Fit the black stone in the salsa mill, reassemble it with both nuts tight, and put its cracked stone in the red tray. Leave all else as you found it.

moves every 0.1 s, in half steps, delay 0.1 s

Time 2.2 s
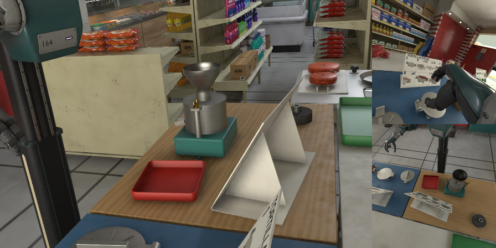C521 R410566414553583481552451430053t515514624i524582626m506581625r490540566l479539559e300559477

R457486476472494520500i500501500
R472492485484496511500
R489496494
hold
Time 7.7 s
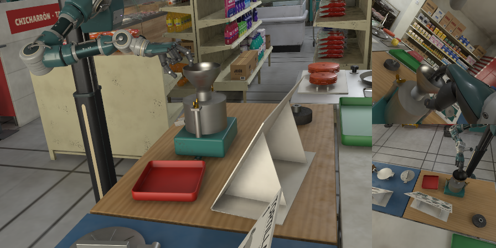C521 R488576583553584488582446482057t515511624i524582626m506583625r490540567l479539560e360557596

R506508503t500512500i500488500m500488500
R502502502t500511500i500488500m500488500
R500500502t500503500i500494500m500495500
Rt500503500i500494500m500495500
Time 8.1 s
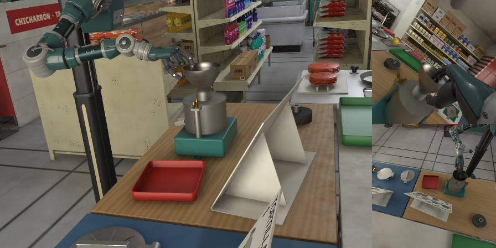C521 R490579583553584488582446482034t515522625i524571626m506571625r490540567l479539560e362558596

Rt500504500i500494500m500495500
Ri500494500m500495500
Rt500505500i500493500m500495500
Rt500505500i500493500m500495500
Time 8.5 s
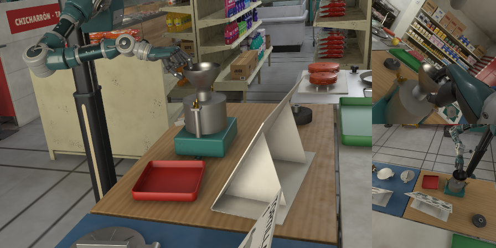C521 R490579583553584488582446482023t515526625i524564626m506565625r490540567l479539560e362558596

Rt500505500i500493500m500495500
Rt500505500i500493500m500495500
Rt500505500i500493500m500495500
Rt500505500i500498499m500495500
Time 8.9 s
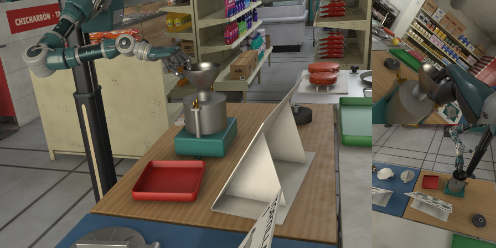C521 R490579583553584488582446482009t515532625i524555626m506558625r490540567l479539560e362558596

Rt500506500m500495500
Rt500501500m500494500
Rt500506497i498493498m500498498r500500499l500500499
Rt501513495i497488497m499495496r500500497l500500497
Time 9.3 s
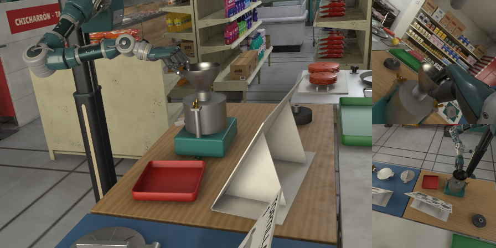C521 R490579583553584488582446482003t515536625i524554625m507554626r490540567l479539560e362558596

Rt502518494m499494496l501500497
Rt502520492i498491496m499493496r500500497
Rt503521492r500500497l501501497
Ri498492496r500500497
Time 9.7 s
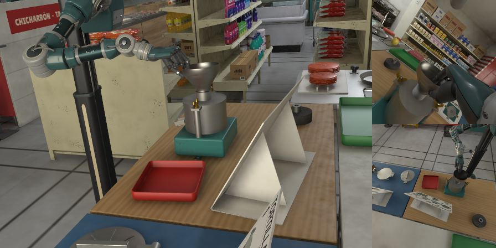C521 R489579583553584488582446482000t515536624i523550625m506552624r490540564l479539557e362558596

Ri497491496r500500497l500500498
Rt503521491i497490496m500492496r500500497l500500498
Rl500500498
R500498502t503522491i497489496m499492496r500501497l500501498
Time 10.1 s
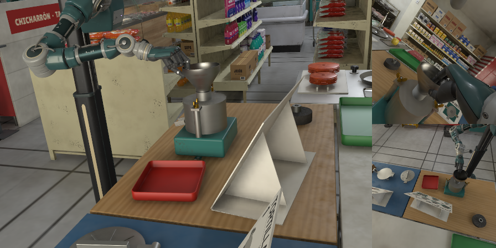C521 R490579583553584488582446482000t515537624i523551625m506553624r490540560l479540554e362558596

Ri497489495l500501498
Rt503523491
Rt504524490i497489495m499491495r499501499l500501499
R499484504
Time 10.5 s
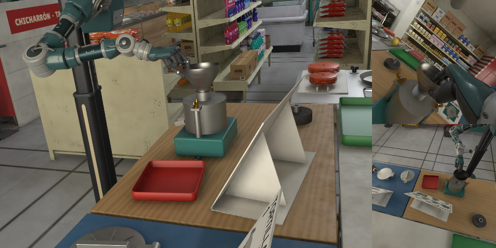C521 R490579583553584488582446482000t515537624i524550625m506553624r491541557l478541552e362558596

R499466504t504525489i497488495r499502499
R499452504
R501444506498498498500t504526488i497487494m500490495
R512448524
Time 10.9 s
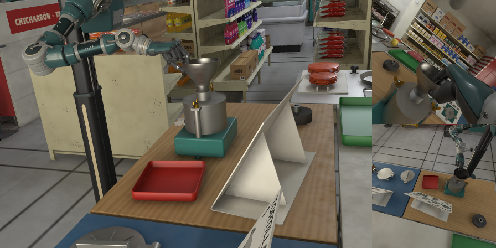C521 R490573583553584488582446482000t515537624i524550625m505553624r490542556l478542551e362556594

R524456547t504527488
R541474570e555520487
R550494586
R555510593
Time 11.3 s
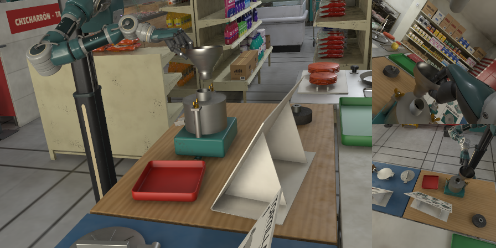C521 R495564592553584488582446482000t514537624i526548624m507553625r490543556l478542551e370557591

R553518592
R551526592
R549532592t506528488m499489494
R548540589
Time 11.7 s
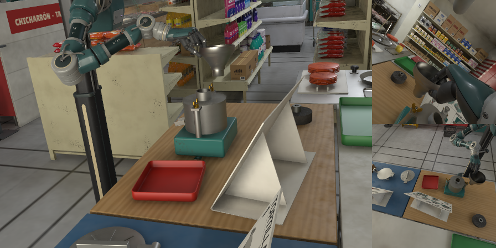C521 R507568611553584488582446482000t514537624i526548624m507553625r490543556l478542551e388569595

R548544587500502500500
R546550585
R543554582500500498500
R540560576
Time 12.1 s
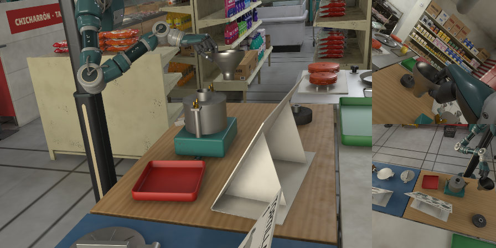C521 R519579629552584487582446481000t514537624i526548624m508553625r490543556l478542551e402584610

R538566572t507528488e523530565
R535572567e518526562
R532580560e512522563
R526588549e502518559
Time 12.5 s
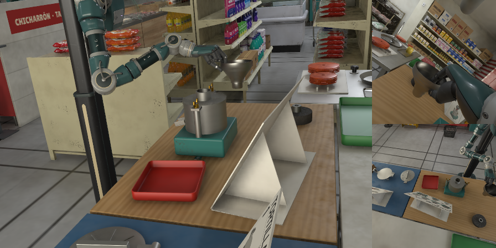C521 R528593644553584487582446481000t515537624i526548624m508553625r490543556l478542551e408591626

R518592540e497516554
R508584524e493512541
R502568511e491506527
R499550504t508528487i494489494m497488493e497502506
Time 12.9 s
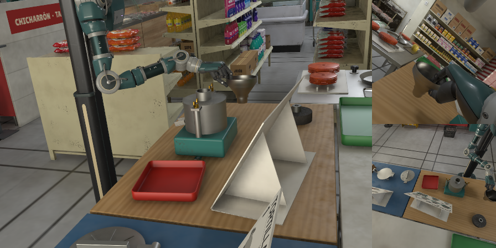C521 R533613653553584488582446481000t515537624i526548624m508553625r490543556l478542551e408595637

R498536502e502498488
R498518500e504496487
R498504502e503498494
Re502500498
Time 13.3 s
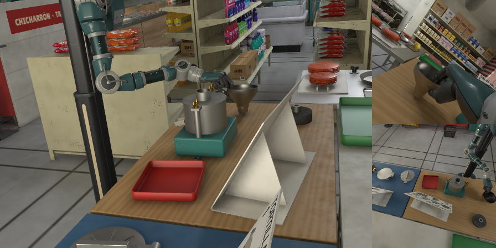C521 R533622653553584488582446481000t515537624i526549624m507553624r490543556l478542551e408594637

hold
hold
Ri494487494m499489494
hold
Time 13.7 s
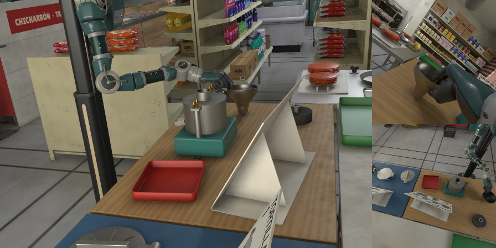C521 R533622653553584488582446481000t515537624i526549624m507553624r490543556l478542551e408594637

R498498500
Ri502487495m498492496
hold
hold
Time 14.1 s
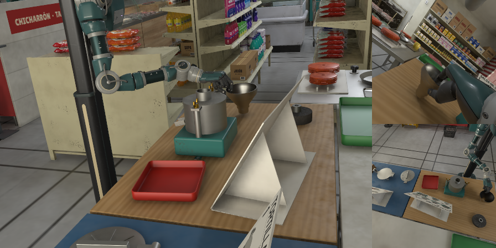C521 R533622653553584488582446481000t518537624i519550625m507550623r490543556l478542551e408594637

Rt502527487m499492495
R499498504496502501500
R503500509493502505500t500527487
R506502511493500507500
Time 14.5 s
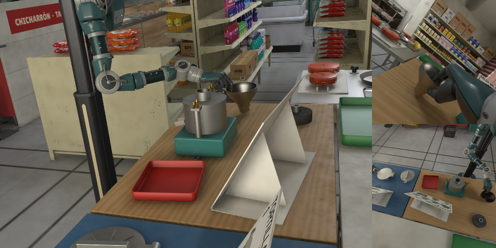C521 R533622653552584487582446481000t520537624i523550625m507550623r490543556l478542551e408594637

R507504509493500507500
R503506507
R499504504t499528488
R498504502500500500500
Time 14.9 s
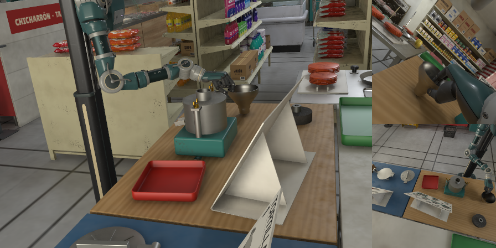C521 R534623654548586483585449483000t519537624i523549625m507550623r490543556l478542551e412594638

R498504502
R500504502
R500504502
R498506502t498527488i497489495
